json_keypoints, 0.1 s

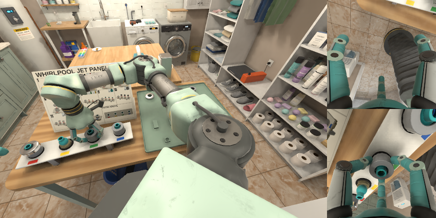R 492 -181 88, 0 0 -100, -80 60 0, 44, tips 0 -30 146, 26 16 146, -26 15 146. L 483 89 261, 0 0 -100, 0 -100 0, 142, tips 0 82 147, 71 -41 147, -71 -41 147. Base. Head -59 45. Camera 68 -70 557, 36 -61 -71, -86 -51 0
{"right": {"points": [491.6, -180.6, 208.1, 517.1, -200.1, 88.1, 466.1, -161.5, 88.0], "thumb": [0.0, -29.9, 146.2], "index": [25.7, 15.6, 146.3], "middle": [-25.8, 15.2, 146.2]}, "left": {"points": [483.4, 88.7, 381.2, 483.2, 7.8, 261.1, 483.1, 169.9, 261.2], "thumb": [0.0, 82.0, 146.6], "index": [71.1, -41.0, 146.5], "middle": [-71.1, -41.0, 146.5]}, "base": [0.0, 0.0, 0.000], "head": [-1.034, 0.785]}

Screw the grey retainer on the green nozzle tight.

{"right": {"points": [492.2, -181.4, 207.7, 499.7, -204.9, 87.7, 484.2, -158.1, 87.7], "thumb": [0.0, -15.7, 141.0], "index": [7.8, 4.0, 138.0], "middle": [-9.0, 4.3, 138.9]}, "left": {"points": [483.3, 88.3, 381.3, 483.2, 7.5, 261.1, 483.0, 169.6, 261.5]}, "base": [-0.1, -0.1, 0.000]}
